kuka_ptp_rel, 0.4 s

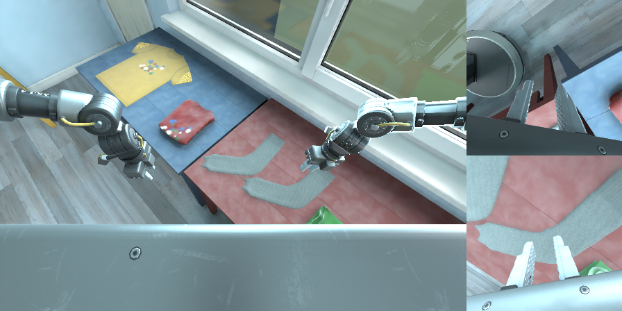R joints 83 48 -122 112 -44 -9 -36, 418 -278 901, -1 25 -97, 4 -97 -25, 26. L joints 86 44 -122 120 -60 -19 72, 394 300 921, 0 0 -100, 100 0 0, 32. Torso joints 873. Base. Head 0 61. Camera 121 0 1550, 48 0 -88, 0 -100 0

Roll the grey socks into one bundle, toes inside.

R: PTP_REL {A1 0.03, A2 -0.42, A3 0.09, A4 -0.06, A5 -0.17, A6 -0.04, A7 0.41}
L: PTP_REL {A1 -0.06, A2 0.40, A3 -0.04, A4 -0.15, A5 0.20, A6 0.06, A7 -0.58}
SET_base({forward 41.8, left -1.5, turn_left -4.17})
